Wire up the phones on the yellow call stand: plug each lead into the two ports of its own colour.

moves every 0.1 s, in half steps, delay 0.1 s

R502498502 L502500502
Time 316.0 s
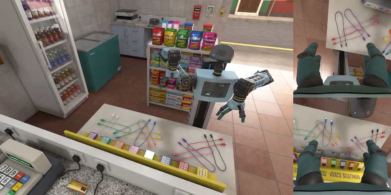C537 R541647476500600500599500484111t519434631i519566631m481566631r481434631e539619547 L623662415500600500401500516112t519566631i519434631m481434631r481566631e681624461

hold
hold
hold
L505498503
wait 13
Rt500501500i500499500m500499500r500501500 Lt500499500i500501500m500501500r500499500
Rt500512500i500488500m500488500r500512500 L502498502t500488500i500512500m500512500r500488500
R503496504 L502496502
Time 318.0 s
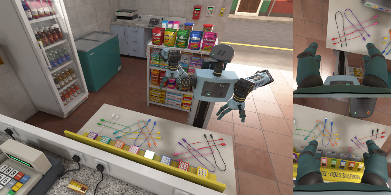C537 R541647476500600500599500484110t519437632i519563632m481563632r481437632e539619547 L623662415500600500401500516111t519563631i519436631m481436631r481564631e682624461

Rt500511500i500489500m500489500r500511500 Lt500489500i500511500m500511500r500489500
Rt500510499i500490499m500490499r500510499 Lt500489500i500511500m500511500r500489500
Rt500511498i500490500m500490500r500510500 Lt500489498i500511500m500511500r500489500
R504498501t500511494i500489496m500489496r500511496 Lt500489494i500511496m500511496r500489496
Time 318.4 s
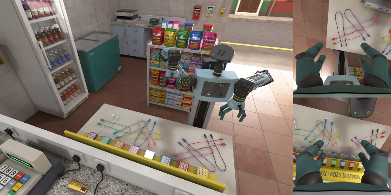C537 R541647476500600500599500484080t519452631i519549631m481549631r481451631e539619547 L623662415500600500401500516081t519548631i519451632m481451632r481549632e681624462

Rt500514486i500489489m500489489r500511489 Lt500487486i500511490m500511490r500489490
Rt500516483i500485484m500485484r500515484 Lt500484483i500514484m500514484r500486484
Rt500513486i500485484m500485484r500515484 Lt500487486i500515484m500515484r500485484
Rt500509490i500488487m500488487r500512487 L503498504t500490490i500512487m500512487r500488487
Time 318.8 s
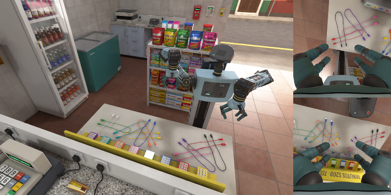C537 R541647476500600500599500484046t519471614i519533618m481533618r481467618e539619547 L623662415500600500401500516047t519530615i519466619m481466619r481534619e681624462

R505498503t500508495i500491491m500491491r500509491 L505498505t500492495i500509491m500509491r500491491
R505496505t500504498i500492495m500492495r500508495 Lt500496497i500508494m500508494r500492494
Rt500503499i500496498m500496498r500504498 Lt500497499i500507497m500507497r500493497
Rt500503500i500497499m500497499r500503499 L505498503t500497499i500502498m500502498r500497498
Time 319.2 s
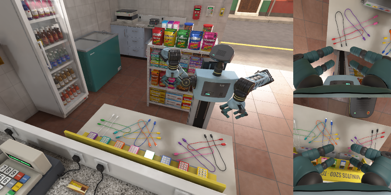C537 R542646476500600500599500484030t519477610i519523610m481523610r481477610e539619547 L623662415500600500401500516030t519523609i519477610m481477610r481523610e682623462

Rt500501499i500498499m500498499r500502499 Lt500499499i500501499m500501499r500499499
Rt500503498i500495497m500495497r500505497 Lt500497499i500504498m500504498r500496498
Rt500501500i500498500m500498500r500502500 Lt500499500i500501500m500501500r500499500
R502496502i500499500m500499500r500501500 L502496502t500498499i500504498m500504498r500496498
R502486502e500486498 L502486502t500500501i500500501m500500501r500500501e498488498
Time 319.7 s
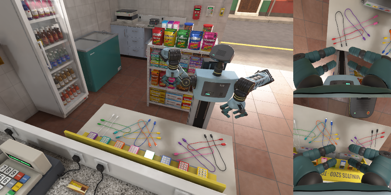C537 R542646476500600500599500484024t519480609i519520609m481520609r481480609e539619547 L623662415500600500401500516024t519520609i519480608m481480608r481520608e682623462

R504472501e500472498 L502472502e498474498
R504454501e500456498 L502454502t500501501e498456500
R505440503e502446498 L505440503e496448501
R503432504e503440495 L505434503e494446501
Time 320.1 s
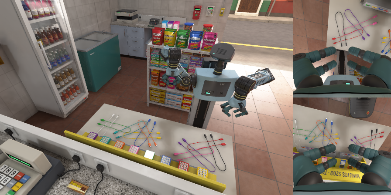C537 R542641476500600500599500484024t519480609i519520609m481520609r481480609e539613547 L623657415500600500401500516024t519520609i519480609m481480609r481520609e682618462

R503434504e503440495 L503434504e494446501
R502438502e501442496 L502438502e496448499
R502442502e500444498 L502442502e498446498
R502444502e500444498 L502446502e500446498
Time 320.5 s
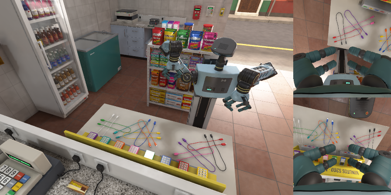C537 R542631476500600500599500484024t519480609i519520609m481520609r481480609e540603547 L623646415500600500401500516025t519521609i519480609m481480609r481520609e681609462

R502444502e500444498 L502444502e498446500
R504444501e500444498 L503444504e498446500
R505444503e500444498 L505442503e498446500
R505444503e500446498 L505446503e500446498
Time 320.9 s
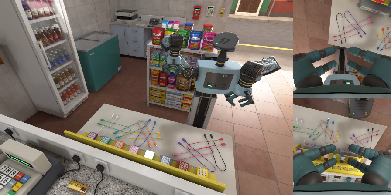C537 R542622476500600500599500484024t519480609i519520609m481520609r481480609e540594547 L623637415500600500401500516025t519521609i519480609m481480609r481520609e681599462

R503446504e498446498 L504448501e500448498
R502454502e496448501 L502454502e502448498
R502466502e496458501 L502466502e504456497
hold
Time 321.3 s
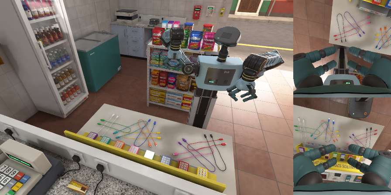C537 R542614476500600500599500484024t519480609i519520609m481520609r481480609e539586547 L623629415500600500401500516025t519521609i519480609m481480609r481520609e682591462

hold
hold
hold
L503500504
L498508502503500506500
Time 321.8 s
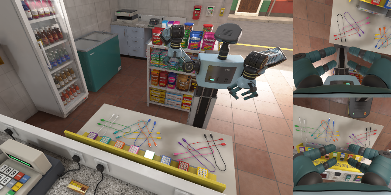C537 R542612476500600500599500484024t519480609i519520609m481520609r481480609e539584547 L623628415500600500401500516025t519521609i519480609m481480609r481520609e682589462

L488524502509498515500
L476546502519496529500
L462566505531490545500
L450580507542482562500
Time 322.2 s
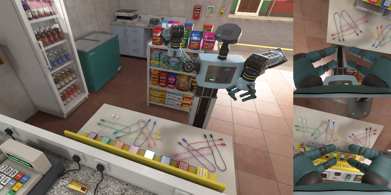C537 R542612476500600500599500484024t519480609i519520609m481520609r481480609e539584547 L620632415491599506402490514025t519521609i519480609m481480609r481520609e685592458

L441584513554470574500
L435578514566454586500e593590439
L441564509580436591500e608608444
L455550490592418593500e622626456
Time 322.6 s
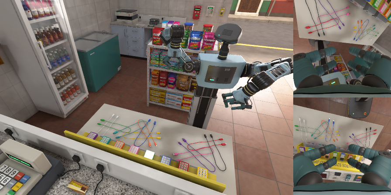C537 R542612476500600500599500484024t519480609i519520609m481520609r481480609e539584547 L611644417457586526410457495025t519521609i519480609m481480609r481520609e695601450

L485542464605398589500
L524550433618380580500
L574576405630366566500
L625616394639358548500
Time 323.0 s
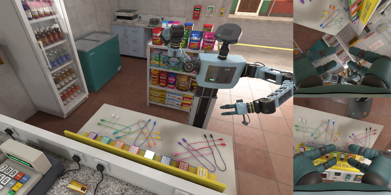C537 R542612476500600500599500484024t519480609i519520609m481520609r481480609e539584548 L605652411406529520467448421025t519521609i519480609m481480609r481520609e721628446

L674664405644354531500
L712696435638356512500
L735708476625366492500e628576621
L743696519606382469500e607542621
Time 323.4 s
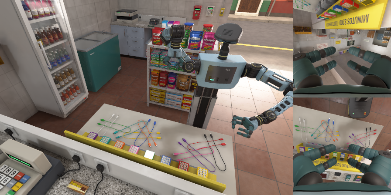C537 R542612476500600500599500484024t519480609i519520609m481520609r481480609e539584548 L632677395411521459545521413025t519521609i519480609m481480609r481520609e745647461

L737676565594404448500e592512615
L724650612588428435500e574492606
L704624650587452429500e560476595
L680594677585470432500e548466585
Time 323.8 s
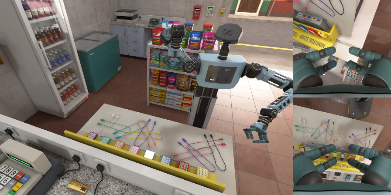C537 R542612476500600500599500484024t519480609i519520609m481520609r481480609e539584547 L670706404452567443588535467025t519521609i519480609m481480609r481520609e759648479

L654564688582486436500e537460570
L629536684575496444500
L603514664564504452500
L580500636554506462500
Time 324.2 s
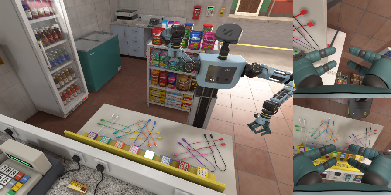C537 R542612476500600500599500484024t519480609i519520609m481520609r481480609e539584547 L694717430481594472598515486025t519521609i519480609m481480609r481520609e763642488

L557494603542506472500
L536494567529506482500
L519496535
L509498515507502495500
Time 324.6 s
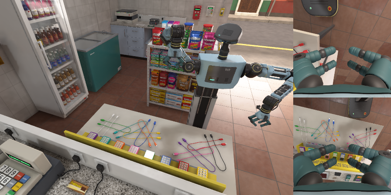C537 R542612476500600500599500484024t519480609i519520609m481520609r481480609e539584547 L706717450499600498599501485025t519521609i519480609m481480609r481520609e765637494

hold
L500498502
hold
hold
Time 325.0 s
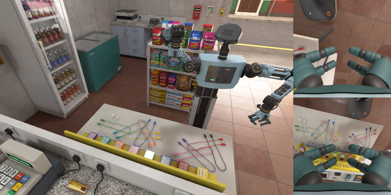C537 R542612476500600500599500484024t519480609i519520609m481520609r481480609e539584547 L706717451500600500599500484025t519521609i519480609m481480609r481520609e765638493

R500500502
R499506496495498497500
R498514488490496492500e495506505
R496524476485492484500e491510508
R496534464478490480500e488514510
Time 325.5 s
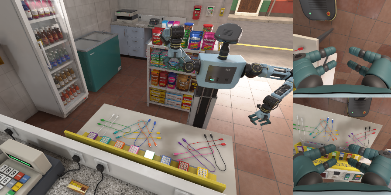C537 R542614474504600496599496486024t519480609i519520609m481520609r481480609e539585548 L706717451500600500599500484025t519521609i519480609m481480609r481520609e765638493

R495544450469486473500e482522511
R495552438460486469500e477528516
R493558426449486465500e475534519
R489558417440488462500e471540519
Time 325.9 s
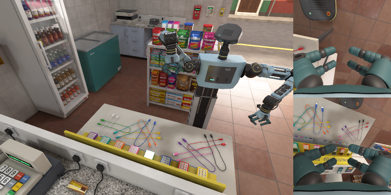C537 R542622464521595478597477496024t519480609i519520609m481520609r481480609e535589549 L706717451500600500599500484025t519521609i519480609m481480609r481520609e765638493

R483560408432494463500e467548520
R476560401426502465500e465554521
R465562399421512468500e465558519
R452566401420524474500e465562519
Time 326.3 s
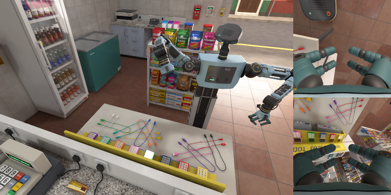C537 R539632447540574446591459511024t519480609i519520609m481520609r481480609e530597552 L706717451500600500599500484025t519521609i519480609m481480609r481520609e765638493

R437574408423538481500e464568517
R421590423431550488500e466570512
R410610441442564496500e469572508
R402638465460574505500
